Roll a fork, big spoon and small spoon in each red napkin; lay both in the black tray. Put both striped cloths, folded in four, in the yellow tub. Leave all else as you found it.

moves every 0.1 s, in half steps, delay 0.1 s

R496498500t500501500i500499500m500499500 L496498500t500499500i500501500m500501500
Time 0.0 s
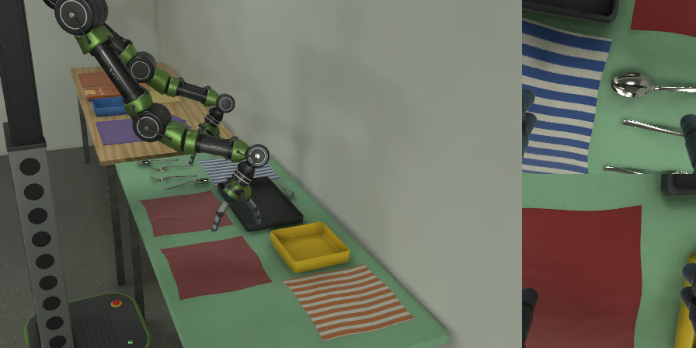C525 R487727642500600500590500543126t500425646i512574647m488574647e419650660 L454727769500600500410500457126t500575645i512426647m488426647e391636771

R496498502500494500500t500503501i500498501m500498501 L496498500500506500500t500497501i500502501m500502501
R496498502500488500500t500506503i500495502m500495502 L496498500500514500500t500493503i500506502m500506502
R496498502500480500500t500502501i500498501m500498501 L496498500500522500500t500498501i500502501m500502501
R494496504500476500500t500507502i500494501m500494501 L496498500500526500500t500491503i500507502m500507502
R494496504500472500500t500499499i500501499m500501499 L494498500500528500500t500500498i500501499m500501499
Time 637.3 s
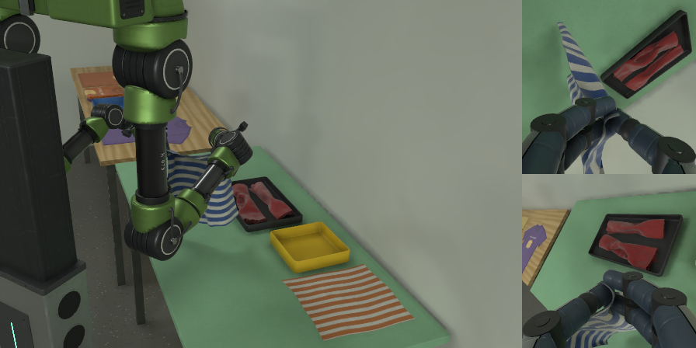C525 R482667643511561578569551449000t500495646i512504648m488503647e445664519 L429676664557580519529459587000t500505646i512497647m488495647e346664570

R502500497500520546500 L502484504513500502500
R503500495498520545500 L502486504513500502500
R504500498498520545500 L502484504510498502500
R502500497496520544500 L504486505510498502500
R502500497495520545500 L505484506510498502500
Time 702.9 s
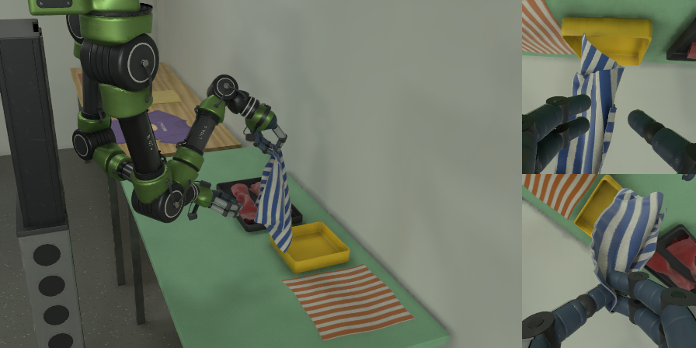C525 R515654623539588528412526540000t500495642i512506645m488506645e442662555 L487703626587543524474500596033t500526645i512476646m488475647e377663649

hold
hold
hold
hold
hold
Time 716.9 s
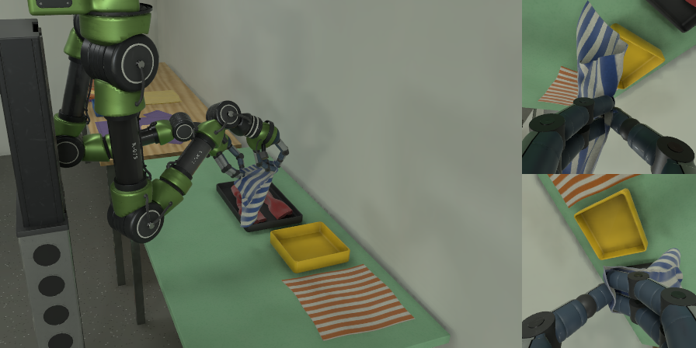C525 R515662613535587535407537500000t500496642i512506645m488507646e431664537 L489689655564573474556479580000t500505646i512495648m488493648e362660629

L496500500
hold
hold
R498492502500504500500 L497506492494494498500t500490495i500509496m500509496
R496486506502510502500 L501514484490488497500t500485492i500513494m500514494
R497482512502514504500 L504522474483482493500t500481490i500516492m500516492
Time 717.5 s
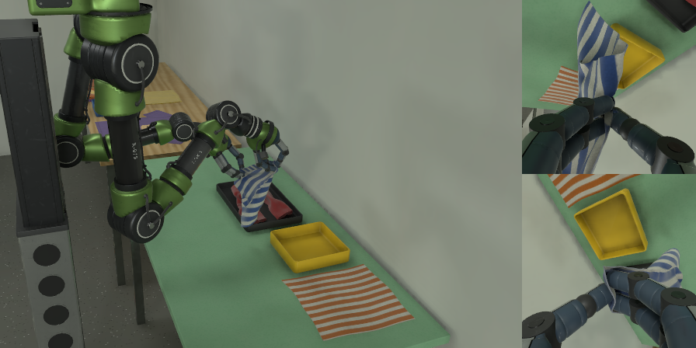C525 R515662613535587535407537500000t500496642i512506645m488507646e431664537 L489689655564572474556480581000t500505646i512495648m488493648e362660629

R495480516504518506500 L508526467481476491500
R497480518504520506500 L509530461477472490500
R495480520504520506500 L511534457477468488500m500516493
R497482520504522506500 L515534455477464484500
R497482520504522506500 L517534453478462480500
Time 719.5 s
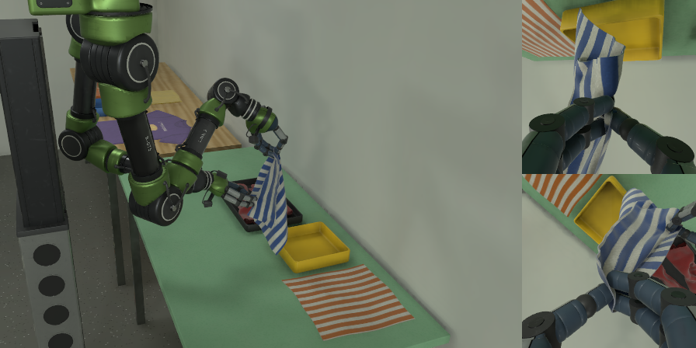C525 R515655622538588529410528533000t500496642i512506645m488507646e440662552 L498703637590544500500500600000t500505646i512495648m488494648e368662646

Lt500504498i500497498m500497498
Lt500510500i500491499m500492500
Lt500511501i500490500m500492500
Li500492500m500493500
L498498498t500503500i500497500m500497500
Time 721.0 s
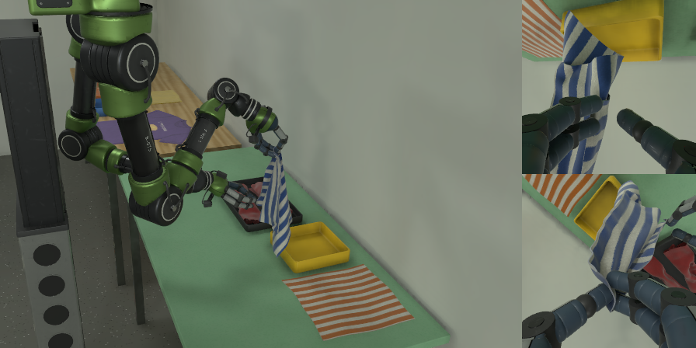C525 R515655622538588529410528533000t500495642i512506645m488506646e441662552 L498703637590544500500500600014t500516646i512485646m488485646e368661646

hold
hold
hold
hold
hold
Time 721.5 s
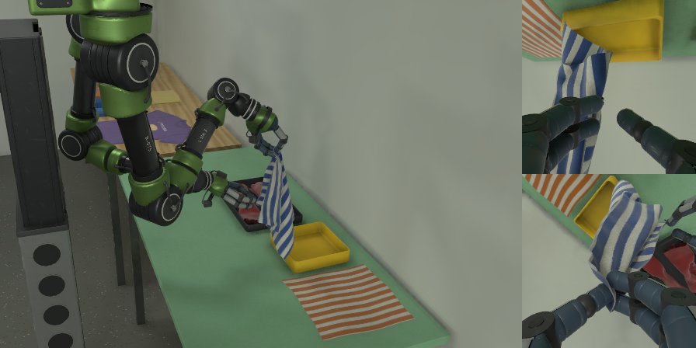C525 R515655622538588529410528533000t500495642i512506645m488506646e441662552 L498703637590544500500500600014t500516646i512485646m488485646e368661646

hold
hold
hold
hold
hold
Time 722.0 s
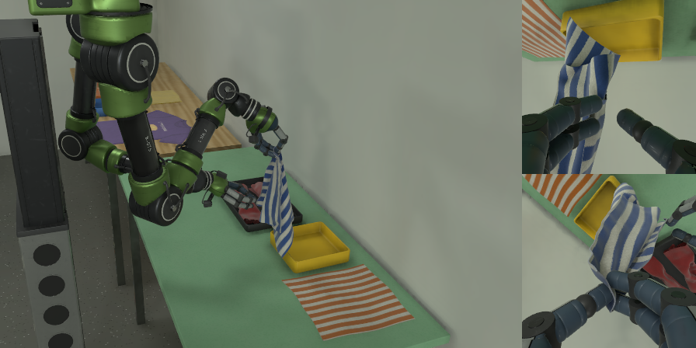C525 R515655622538588529410528533000t500495642i512506645m488506646e441662552 L498703637590544500500500600014t500516646i512485646m488485646e368661646

hold
hold
hold
hold
hold
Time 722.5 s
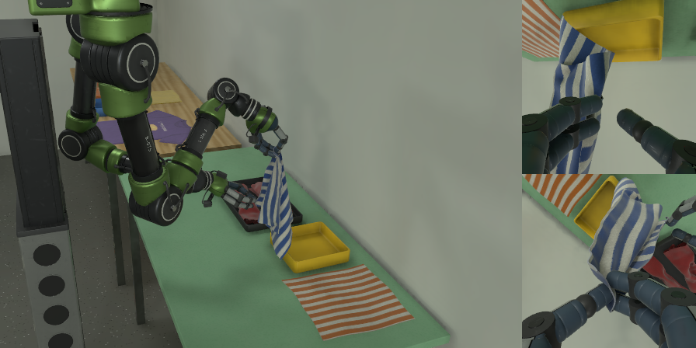C525 R515655622538588529410528533000t500495642i512506645m488506646e441662552 L498703637590544500500500600014t500516646i512485646m488485646e368661646

hold
hold
hold
hold
hold
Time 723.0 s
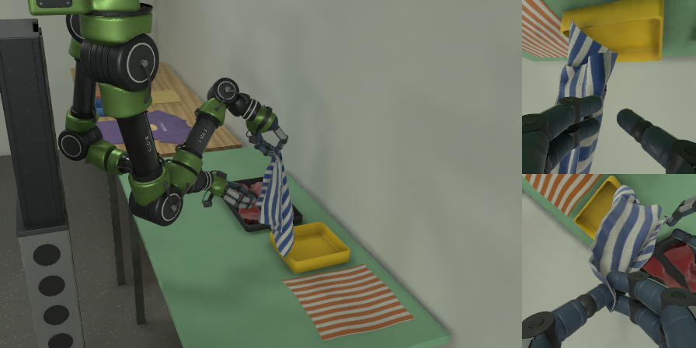C525 R515655622538588529410528533000t500495642i512506645m488506646e441662552 L498703637590544500500500600014t500516646i512485646m488485646e368661646

hold
hold
hold
hold
hold
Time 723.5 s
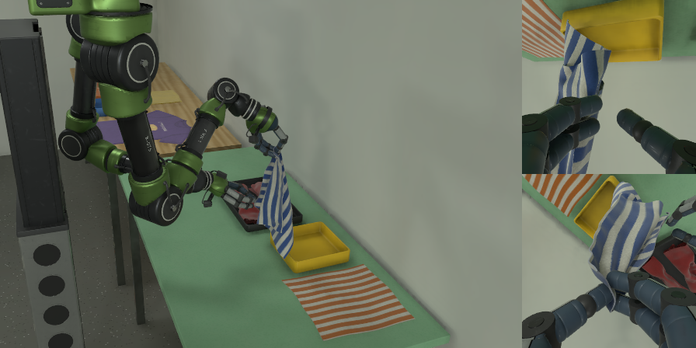C525 R515655622538588529410528533000t500495642i512506645m488506646e441662552 L498703637590544500500500600014t500516646i512485646m488485646e368661646

hold
hold
hold
hold
hold
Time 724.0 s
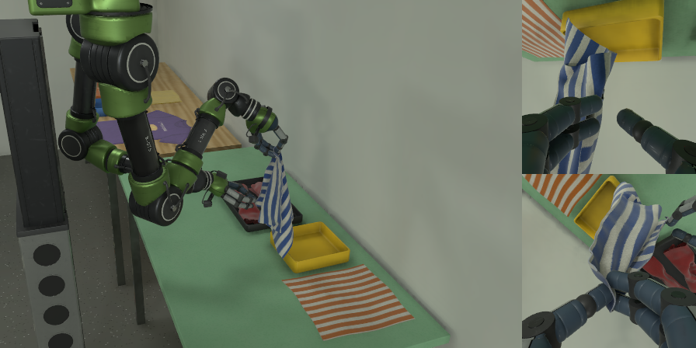C525 R515655622538588529410528533000t500495642i512506645m488506646e441662552 L498703637590544500500500600014t500516646i512485646m488485646e368661646

hold
hold
hold
hold
hold
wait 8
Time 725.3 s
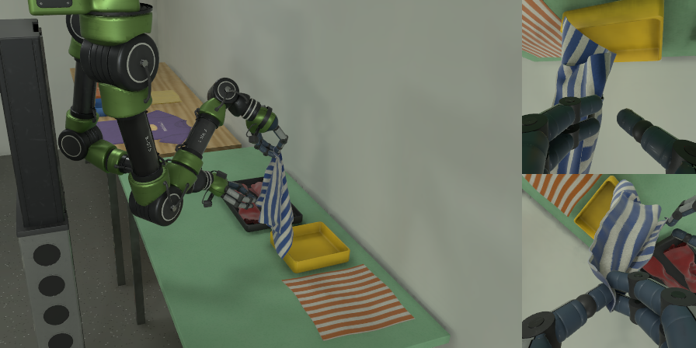C525 R515655622538588529410528533000t500495642i512506645m488506646e441662552 L498703637590544500500500600014t500516646i512485646m488485646e368661646

hold
hold
hold
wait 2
L495496492502494498500t500501500i500498500m500499500
L491494487502488496500t500503500i500496500m500497500
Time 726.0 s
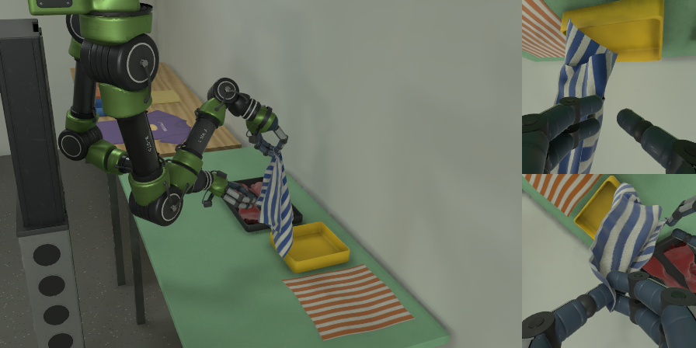C525 R515655622538588529410528533000t500495642i512506645m488506646e441662552 L498703637590544500500500600014t500516646i512485646m488485646e368661646

L489492481501480492500t500503500
L490490479501476492500t500503500m500497500
L496492476501474492500
L502494474502474494500
L508498475502474494500
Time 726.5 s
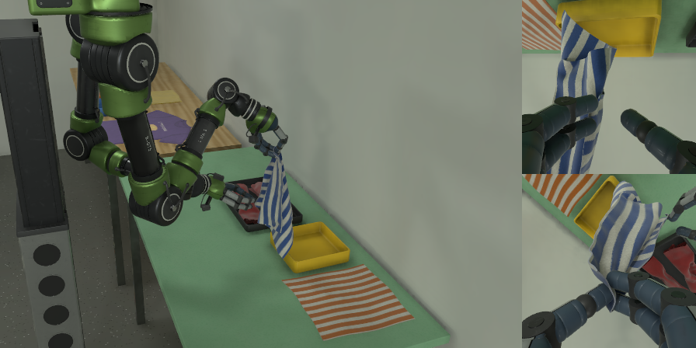C525 R515655622538588529410528533000t500495642i512506645m488506646e441662552 L497702634591540511488500599021t500520646i512482647m488482647e372662647

L512500477502476496500i500499500
L515500479502480498500
L515498483500484500500
L511498487500490500500
L506498494
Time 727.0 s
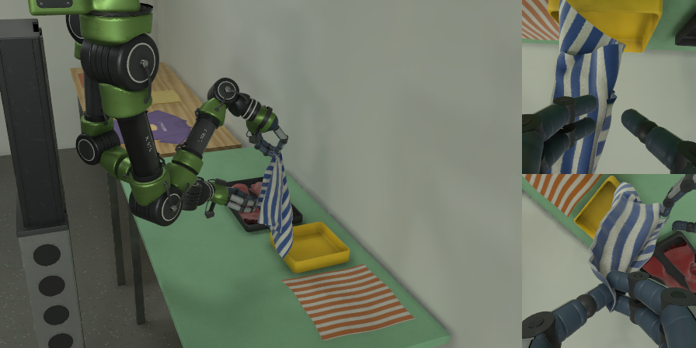C525 R515655621538588529410528533000t500495642i512506645m488506646e441662552 L499702630589537526472499596022t500520646i512481647m488481647e382664643

hold
hold
hold
hold
hold
hold
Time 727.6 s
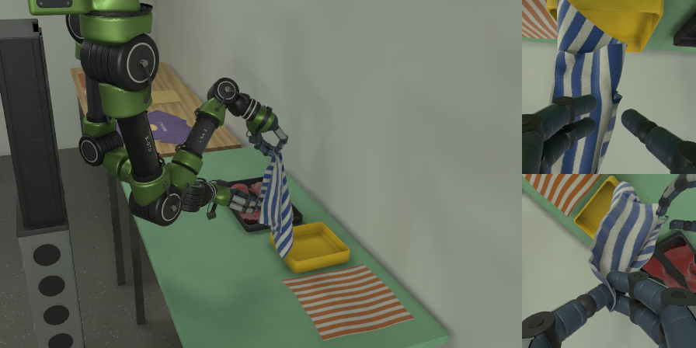C525 R515655621538588529410528533000t500495642i512506645m488506646e440662552 L500702630588537528470500595022t500520646i512481647m488481647e384664642

hold
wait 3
L509498507t500499500i500501500m500501500
L521494515t500495498i500503499m500503499
L532492522t500496500i500503500m500503500
L534492524t500497499i500503499m500502499
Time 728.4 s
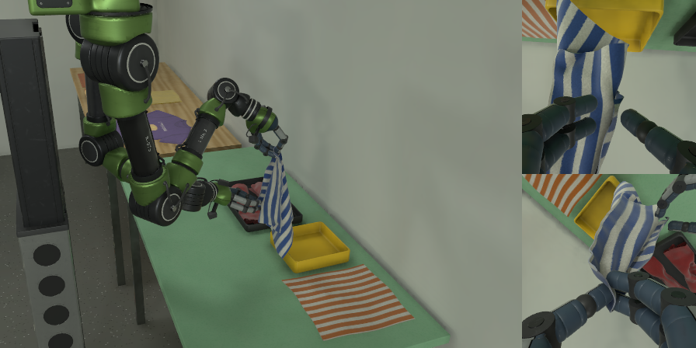C525 R515655621538588529410528533000t500495642i512506645m488506646e440662552 L501702630589537528470500595020t500518645i512482646m488482646e384664642

L532498520t500492497i500507498m500506498
L527502514t500499500i500501500m500501500
L525506508t500495498i500504499m500504499
L521506507t500503501i500498501m500498501
L518508505t500497499i500503499m500503499
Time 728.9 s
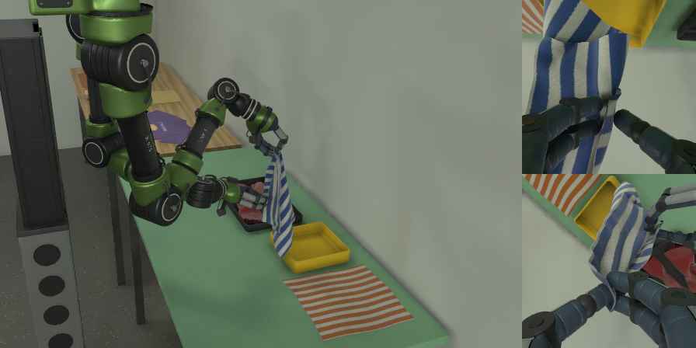C525 R515655621538588529410528533000t500495642i512506645m488506646e440662552 L508701634588537528470500595009t500512644i512486645m488486645e387664639

L516506505t500493497i500506498m500506498
L512504503t500492497
Lt500496499i500504499
Lt500500501i500500501m500500501
Lt500503502i500499501m500498501
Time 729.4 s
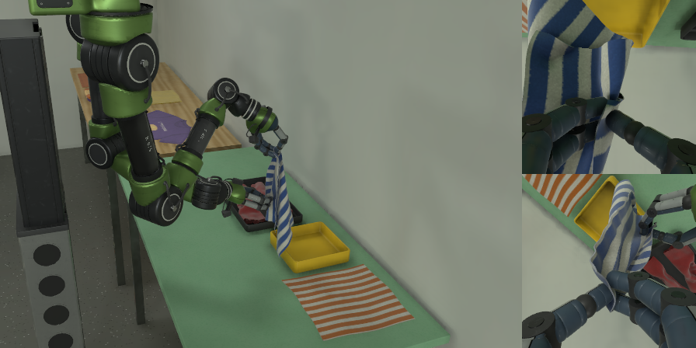C525 R515655621538588529410528533000t500495642i512506645m488506646e440662552 L511703635588537528470500595000t500506641i512492644m488492644e390664638

Lt500503502i500498501m500498501
Lt500503502i500498501m500498501
Lt500503501m500498501
Lt500503501i500498501m500498501
Lt500502501
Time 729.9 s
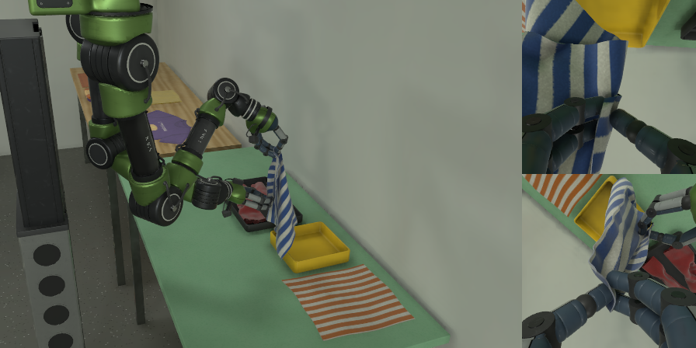C525 R515655621538588529410528533000t500495642i512506645m488506646e440662552 L511703635588537528470500595003t500510644i512490645m488489645e390664638

hold
Lm500499501
hold
Lt500501500
Lt500504501i500497501m500498500
